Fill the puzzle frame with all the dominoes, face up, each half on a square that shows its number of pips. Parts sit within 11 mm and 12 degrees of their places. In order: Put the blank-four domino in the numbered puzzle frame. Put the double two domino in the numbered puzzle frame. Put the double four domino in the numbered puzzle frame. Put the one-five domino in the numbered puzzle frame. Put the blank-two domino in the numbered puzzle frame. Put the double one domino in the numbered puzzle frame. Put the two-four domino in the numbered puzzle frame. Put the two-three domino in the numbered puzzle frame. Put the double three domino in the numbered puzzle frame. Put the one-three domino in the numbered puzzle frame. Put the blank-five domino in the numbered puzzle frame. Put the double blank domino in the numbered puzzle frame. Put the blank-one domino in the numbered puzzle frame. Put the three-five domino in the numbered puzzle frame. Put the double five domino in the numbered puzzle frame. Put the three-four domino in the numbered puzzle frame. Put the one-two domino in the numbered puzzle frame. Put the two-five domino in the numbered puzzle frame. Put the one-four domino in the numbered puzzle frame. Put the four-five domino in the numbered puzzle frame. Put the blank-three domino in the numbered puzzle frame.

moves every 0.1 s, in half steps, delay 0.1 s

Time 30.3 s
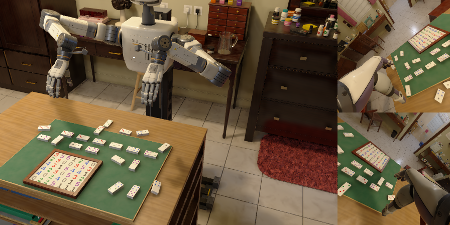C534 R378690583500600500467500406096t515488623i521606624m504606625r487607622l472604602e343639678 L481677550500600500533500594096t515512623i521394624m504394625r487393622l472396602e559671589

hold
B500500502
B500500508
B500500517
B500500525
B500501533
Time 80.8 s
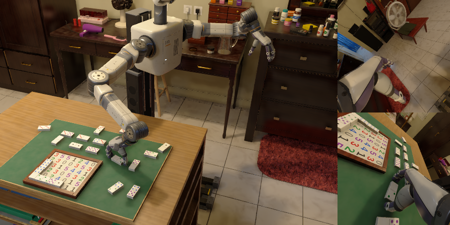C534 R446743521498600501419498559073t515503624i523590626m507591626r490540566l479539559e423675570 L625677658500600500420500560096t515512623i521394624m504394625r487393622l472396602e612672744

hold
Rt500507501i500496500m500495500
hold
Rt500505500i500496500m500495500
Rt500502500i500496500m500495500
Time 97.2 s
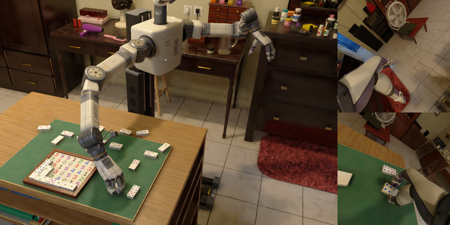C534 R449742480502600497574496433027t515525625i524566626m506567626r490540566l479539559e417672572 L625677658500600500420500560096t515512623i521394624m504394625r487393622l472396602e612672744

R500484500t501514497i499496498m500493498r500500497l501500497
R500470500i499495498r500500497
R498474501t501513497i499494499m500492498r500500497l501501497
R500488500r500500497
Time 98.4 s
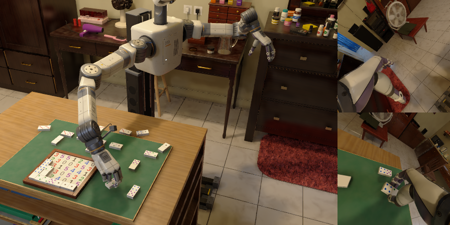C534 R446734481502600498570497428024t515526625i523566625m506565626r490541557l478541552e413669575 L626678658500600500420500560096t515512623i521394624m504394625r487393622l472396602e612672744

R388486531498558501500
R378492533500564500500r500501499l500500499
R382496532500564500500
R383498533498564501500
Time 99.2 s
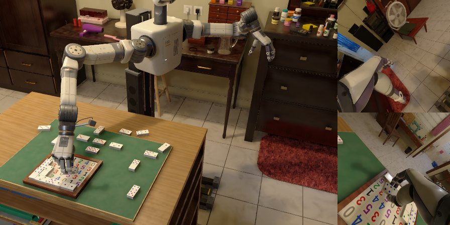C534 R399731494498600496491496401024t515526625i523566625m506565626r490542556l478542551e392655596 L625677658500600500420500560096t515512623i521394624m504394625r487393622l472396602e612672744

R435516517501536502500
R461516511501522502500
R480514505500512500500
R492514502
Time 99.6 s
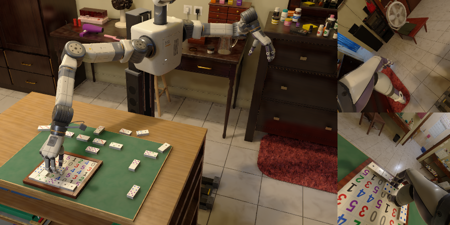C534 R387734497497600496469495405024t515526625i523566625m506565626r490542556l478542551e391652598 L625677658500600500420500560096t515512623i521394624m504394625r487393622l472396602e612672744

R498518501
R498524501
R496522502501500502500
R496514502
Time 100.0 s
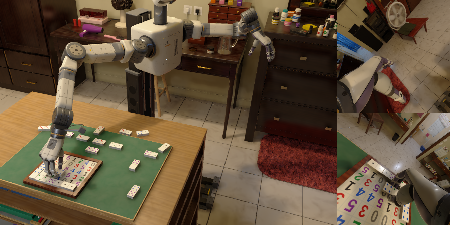C534 R386738498497600496468496405024t515526625i523566625m506565626r490542556l478542551e392653596 L625677658500600500420500560096t515512623i521394624m504394625r487393622l472396602e612672744

R498506501
R500502500
hold
hold
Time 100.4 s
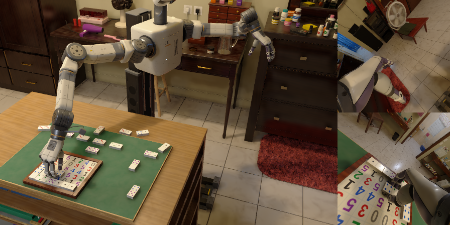C534 R386739498497600497468496405024t515526625i523566625m506565626r490542556l478542551e393654596 L625677658500600500420500560096t515512623i521394624m504394625r487393622l472396602e612672744

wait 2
Rt500507498i500497499m500497499
Rt500499500i500499500m500499500
R500500500497500499500t500498500i500502500m500502500
R500500500494500501500t500496500i500504500m500504500
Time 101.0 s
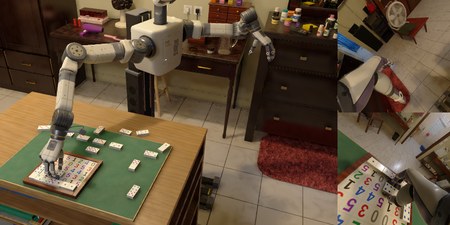C534 R386739498497600497468496405026t515525625i523566625m506566626r490542556l478542551e393654596 L625677658500600500420500560096t515512623i521394624m504394625r487393622l472396602e612672744

R498496501483500506500t500492500i500510500m500510500r500499502l500499501
R499494503474500511500t500493500i500508500r500498506l501498505
R501492502471500510500t500496500r500499505l501499504e474516533
R499494485480500505500i500501500l501498504
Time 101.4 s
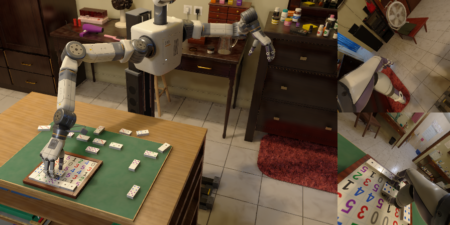C534 R386739498493599486468484406042t515518625i523575625m506575626r490541558l478540552e391652598 L625677658500600500420500560096t515512623i521394624m504394625r487393622l472396602e612672744

R491498469t500501500m500500499r500500502l500499504
R489502465498500501500r500500502
R491498473r500500502l500501503
R495488489r500500502l501500502
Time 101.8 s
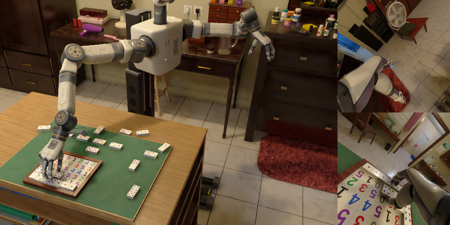C534 R384738493491597478469476408043t515518625i523576625m506576625r490541563l478539558e391656597 L625677658500600500420500560096t515512623i521394624m504394625r487393622l472396602e612672744

R498476501500498500500r500500502
R501468511500488500500r500500502
R504470518502476499500
R505478520501472502500
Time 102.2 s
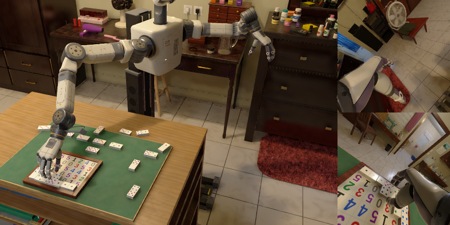C534 R384734492491597477472476407043t515518625i523576625m506576625r490541565l479539560e391654598 L625677658500600500420500560096t515512623i521394624m504394625r487393622l472396602e612672744

R506490517501472502500
R506496517500472500500
R503498516500474500500
R505498515498474501500
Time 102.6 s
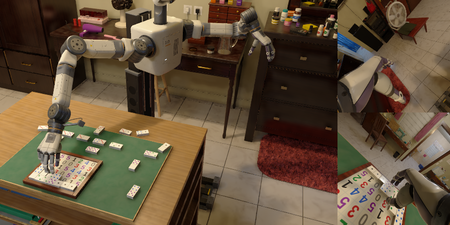C534 R385731496495597476491476403043t515518625i523576625m506576625r490541566l479539560e393644598 L625677658500600500420500560096t515512623i521394624m504394625r487393622l472396602e612672744

R506498517501474502500
R504498518501474502500e516484492
R506498522501470502500e509490496
R513496536500444504500e505494497
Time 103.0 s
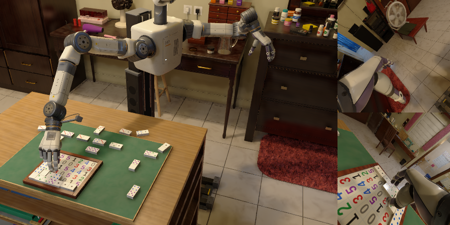C534 R387730499498597476510476403043t515518625i523576625m506576625r490541566l479539560e400637594 L626678658500600500420500560096t515512623i521394624m504394625r487393622l472396602e612672744

R518494556499414512500
R523494569500398518500
R524494571502392521500
R526494570503392523500
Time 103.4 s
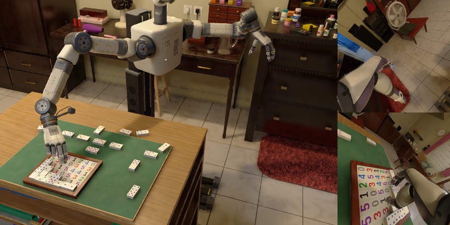C534 R390729509503597475559478422043t515518625i523576625m506576625r490541566l479539560e400637593 L625677658500600500420500561096t515512623i521394624m504394625r487393622l472396602e612672744

R526496570503392525500
R526496567504394527500
R526496567505394529500
R526496567507394528500
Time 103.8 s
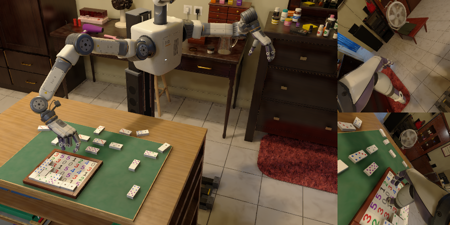C534 R396728523503598480599494485043t515518625i523576625m506576625r490541566l479539560e403637591 L625677658500600500420500560096t515512623i521394624m504394625r487393622l472396602e612672744

R526498567508396525500
R528500566510394524500
R528502566511394523500
R528504566514392520500
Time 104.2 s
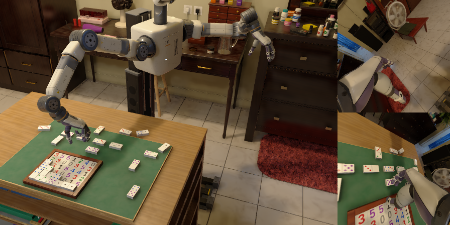C534 R401728538497599484582511556043t515518625i523576625m506576625r490541566l479539560e409631589 L625677658500600500420500560096t515512623i521394624m504394625r487393622l472396602e612672744

R527504565516394514500
R527504565517394512500
R526506567516390510500
R526508567516392505500e545458505
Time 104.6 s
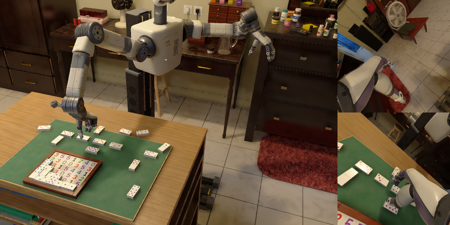C534 R406729552494599491519510598043t515518625i523576625m506576625r490541566l479539560e416623588 L625677658500600500420500560096t515512623i521394624m504394625r487393622l472396602e612672744

R528508566516392501500e546458507
R528508566515392499500e542456513
R526510565513396498500
R522526558508408498500
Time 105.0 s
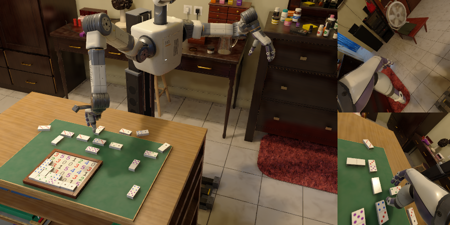C534 R411730566496600498444499583043t515518625i523576625m506576625r490541566l479539560e425614589 L626677658500600500420500560096t515512623i521394624m504394625r487393622l472396602e612672744

R518542545506426499500
R512540530504452498500
R506528517502472499500
R502512508500488500500
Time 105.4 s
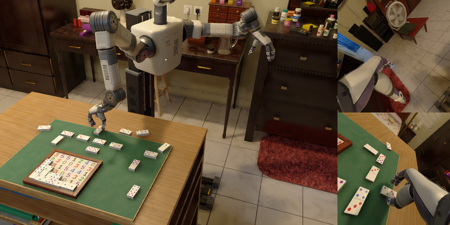C534 R415737576497600501409497542043t515518625i523576625m506576625r490541566l479539560e432612588 L626677658500600500420500560096t515512623i521394624m504394625r487393622l472396602e612672744

R500504504500496500500
hold
hold
R500512500500500500500t500505500i500495500m500496500
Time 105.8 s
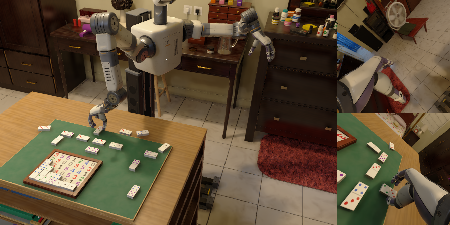C534 R416739577497600501407497536043t515518625i523576625m506576625r490541566l479539560e433613587 L625677658500600500420500561096t515512623i521394624m504394625r487393622l472396602e612672744

R500524500t500506500
R500524500t500506500i500495500m500496500
R502514499t500505500i500495500m500496500
Rt500505499i500495500m500496500
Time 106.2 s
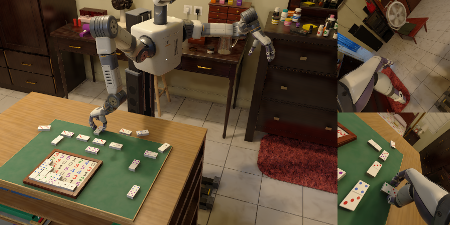C534 R416742577497600501407497536033t515523625i523571625m506572625r490541566l479539560e432616584 L625677658500600500420500560096t515512623i521394624m504394625r487393622l472396602e612672744

Rt500505499i500495500m500496500
Rt500500499i501500500m500496500
R498496501i500499500m501500500
R500482500t501505499i500497499m500499499l500500499
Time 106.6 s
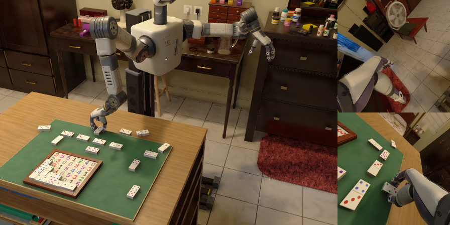C534 R416743577497600501407497536027t515526624i524567626m506568625r490541566l479539560e432617584 L625677658500600500420500560096t515512623i521394624m504394625r487393622l472396602e612672744

R500470500t501511498i499495499m500498499r500500497l500500498
R500474500t501512498i499494499m500495499l501500497
Rm500495499r500500497
Ri499493498r500500497l501501497
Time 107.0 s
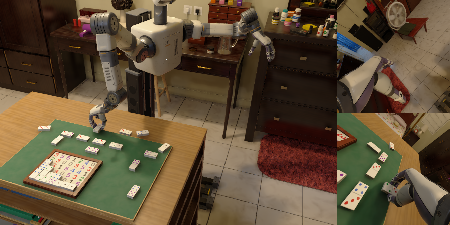C534 R416738577497600501407497536025t515527624i524567626m506568625r490541563l479539558e433613587 L625677658500600500420500560096t515512623i521394624m504394625r487393622l472396602e612672744

hold
Rr500500497l500500498
Rr500500497l500500498
R495486494
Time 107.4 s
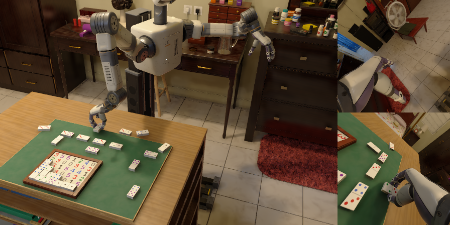C534 R416738577497600501407497537025t515527624i524566625m506567625r491541560l479540555e433613587 L625677658500600500420500560096t515512623i521394624m504394625r487393622l472396602e612672744

R487462482501500502500r499501498l500501498
R470456457502500504500
R447468428502500508500
R432486407502500508500r500501498l500501499
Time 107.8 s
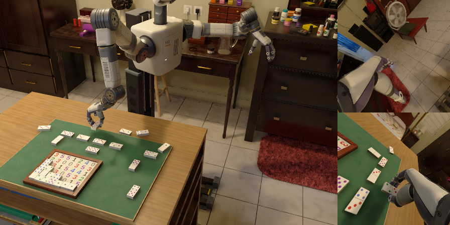C534 R413732573496600502407496536025t515527624i524566625m506567625r490541558l479540552e432609591 L625677658500600500420500561096t515512623i521394624m504394625r487393622l472396602e612672744

R425496397504500507500
R425500397504500507500
R424500399502498508500
R425500401
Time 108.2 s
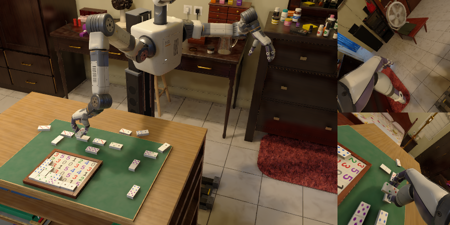C534 R398730553491600504407490537025t515527624i524566625m506567625r490542556l478541551e427616587 L625677658500600500420500561096t515512623i521394624m504394625r487393622l472396602e612672744

R425504401500500504500
R430510407
R441514422
R459516444497498504500
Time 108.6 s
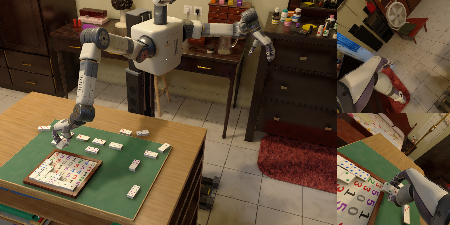C534 R382731533488599506408487536025t515527624i524566625m506567625r490542556l478541551e422629580 L625677658500600500420500560096t515512623i521394624m504394625r487393622l472396602e612672744

R474514466
R489510483
R496506493
hold
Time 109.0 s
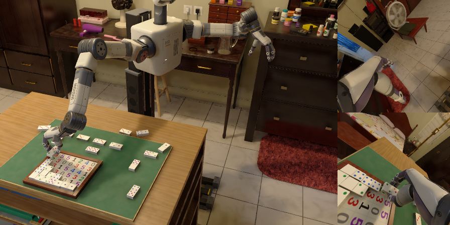C534 R376734525487599505408486536025t515527624i524566625m506567625r490542556l478541551e419638577 L625677658500600500420500560096t515512623i521394624m504394625r487393622l472396602e612672744

R500500500
hold
R502502499502500499500
R501508497505502497500
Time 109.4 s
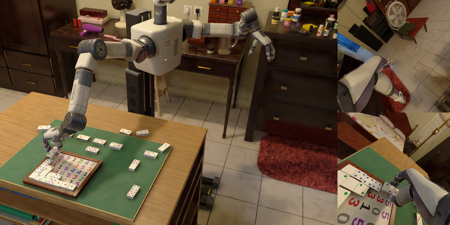C534 R376734525487599504408486536025t515527624i524566625m506567625r490542556l478541551e419638577 L625677658500600500420500560096t515512623i521394624m504394625r487393622l472396602e612672744

R500518496505502497500
R496526497
R497524499
R498514501
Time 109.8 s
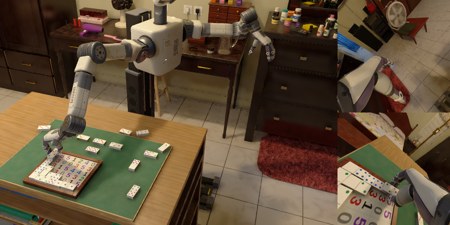C534 R376737524488599507408487536025t515527624i524566625m506567625r490542556l478541551e418643576 L625677658500600500420500560096t515512623i521394624m504394625r487393622l472396602e612672744

R498506501t500511497i500495499m500495498r500501500l500501499
hold
hold
hold
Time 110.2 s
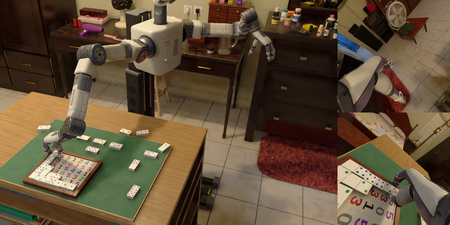C534 R375739524488599507408487536025t515527624i524566625m507567625r490543556l478542551e418644576 L625677658500600500420500560096t515512623i521394624m504394625r487393622l472396602e612672744

R500500500501500497500t500505499i499497499m500497499
Rt501500500i499500500m500499500
Rt500498500i500502500m500502500
R500498500t500496500i500504500m500504500
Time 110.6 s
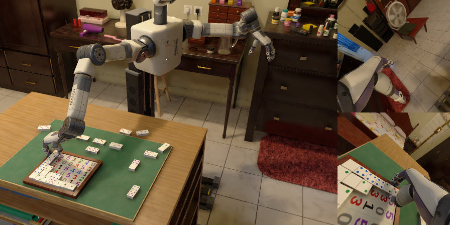C534 R375739524489599507408487536026t515526624i524567625m507567625r490543556l478542551e417644576 L625677658500600500420500560096t515512623i521394624m504394625r487393622l472396602e612672744

R500486500t500492500i500509500m500509500r500499502l500499502
R499472503i500507500m500506500r500499504
R493466512500508500500l501498505
R486466529497518499500r500499506l501497504
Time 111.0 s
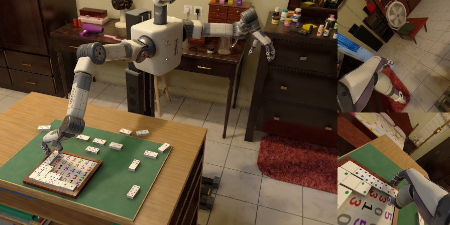C534 R375737524489599508408487536041t515519624i524575626m507575625r490542558l478541552e418642576 L625677658500600500420500560096t515512623i521394624m504394625r487393622l472396602e612672744

R466474562496534496500r500500504l501499505
R450484589495550494500r500501503l500500504
R442490604496560493500r500500502
R443494606497562495500
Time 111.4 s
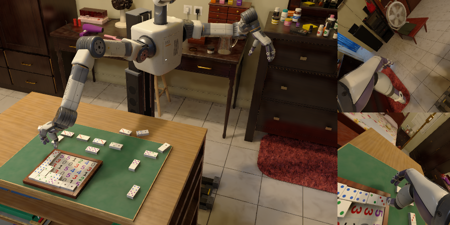C534 R369731536493600506418491556043t515518624i524576625m507575625r490542563l479539558e416635580 L626678658500600500420500561096t515512623i521394624m504394625r487393622l472396602e612672744

R443496606496562497500
R444502608496560497500r500499501
R443504606497560499500
R443508606498560501500r500499501
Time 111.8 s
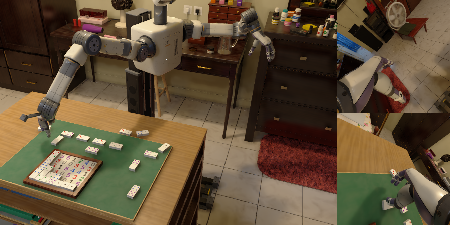C534 R358731558499600505450495586043t515518624i524576625m507575625r490541565l478540559e412633585 L625677658500600500420500560096t515512623i521394624m504394625r487393622l472396602e612672744

R452526588498552501500
R464542571500540500500
R476538545501526502500
R486524527501516502500
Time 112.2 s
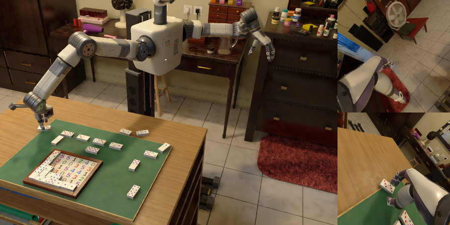C534 R348736577501600503485497599043t515518624i524576625m507575625r490540566l478540559e406638587 L625677658500600500420500560096t515512623i521394624m504394625r487393622l472396602e612672744

R495508512
hold
hold
hold
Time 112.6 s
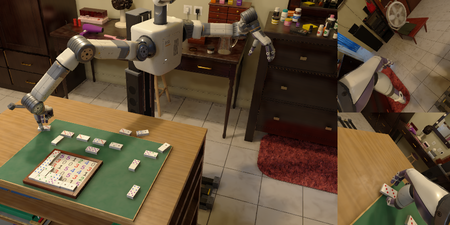C534 R346739580500600503492497600043t515518624i524576625m507575625r490540566l478540559e405641587 L625677658500600500420500560096t515512623i521394624m504394625r487393622l472396602e612672744

R500512500t500505500i500495500m500495500
R503524501
R503522501t500505500i500494500m500495500
R500512500t500504500i500494500m500495500
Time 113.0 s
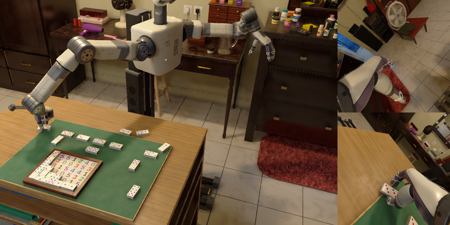C534 R346741581500600503492497600036t515521624i524572626m507572625r490540566l478540559e404643586 L625677658500600500420500560096t515512623i521394624m504394625r487393622l472396602e612672744

Rt500504500i500494500m500495500
Rt500504500i500494500m500495500
Rt500501500i500499500m500495500
R500498500t500502499i499498499m500499499
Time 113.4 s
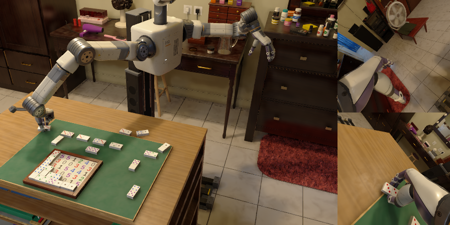C534 R346743581500600503492497600027t515524624i524566626m507566625r490540566l478540559e404644586 L625677658500600500420500560096t515512623i521394624m504394625r487393622l472396602e612672744

R500484500t501507499i499496499m499498499r500500499l501500499
R500468500t501512497i499494498m499497498r500500497l501500497
R498472501t501512497m500496498
Rt501512497i499493498m500495498r500500497l500500497
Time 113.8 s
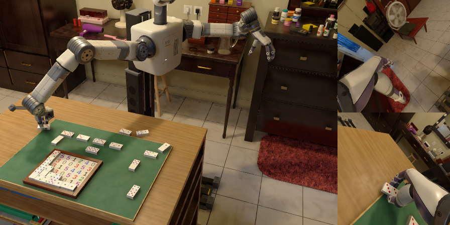C534 R346740580500600503492497600025t515525624i524565625m506566625r490540565l479540558e405641587 L625677658500600500420500560096t515512623i521394624m504394625r487393622l472396602e612672744

Rr500500497l500500498
Rr500500497l500501498
R503496496r500500497l501501498
R509478487500494500500
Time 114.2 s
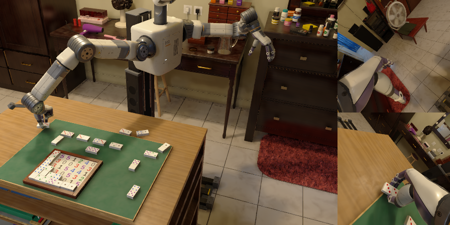C534 R346738581500600503492497600025t515526624i524565625m506566625r491540561l479540555e405640587 L625677658500600500420500560096t515512623i521394624m504394625r487393622l472396602e612672744

R517460471500486500500r500501497l500501498
R533464441500470500500
R551480410502456499500
R561492394502450499500r499501499l500501499
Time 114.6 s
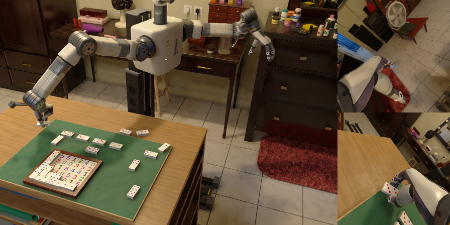C534 R350732574500600503481497598025t515526624i524565625m506566625r491541558l479541552e407635587 L625677658500600500420500560096t515512623i521394624m504394625r487393622l472396602e612672744

R562496391500448500500
R562498391498448501500
R561498394498448501500r500502499
R561500394500448500500
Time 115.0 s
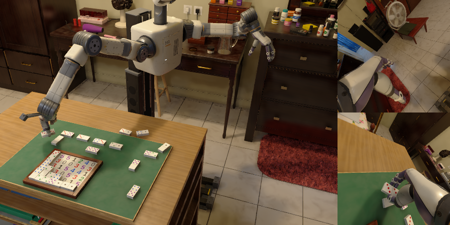C534 R362731552498600504447496585025t515526624i524565625m506565625r490541557l478542551e413633583 L625677658500600500420500560096t515512623i521394624m504394625r487393622l472396602e612672744

R561504394500448500500
R561508394500448500500
R561508397498450501500
R551510410497456499500
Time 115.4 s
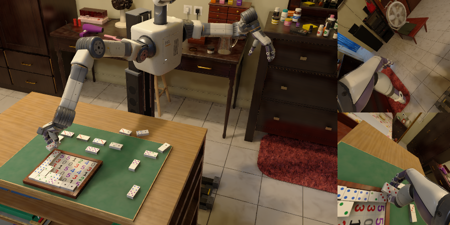C534 R375731530497600504419495559025t515526624i524565625m506565625r490543556l478542551e417638579 L625677658500600500420500560096t515512623i521394624m504394625r487393622l472396602e612672744

R541512429497466499500
R526514454497478499500
R514514475498488501500
R505514488500494500500
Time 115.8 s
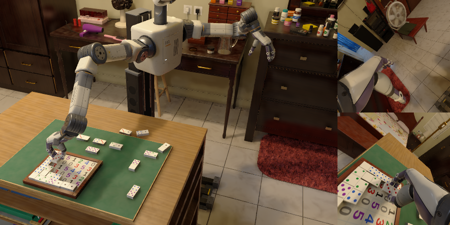C534 R384734515496600502407496537025t515526624i524565625m506565625r490543556l478542551e419644575 L625677658500600500420500560096t515512623i521394624m504394625r487393622l472396602e612672744

R503514496
R499520498
R499526498
R499522498
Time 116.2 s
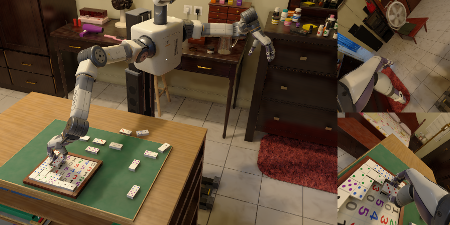C534 R385737513496600502406496534025t515526624i524565625m506565625r490543556l478542551e418648574 L625677658500600500420500561096t515512623i521394624m504394625r487393622l472396602e612672744

R498510496
R499502498498500501500
hold
hold
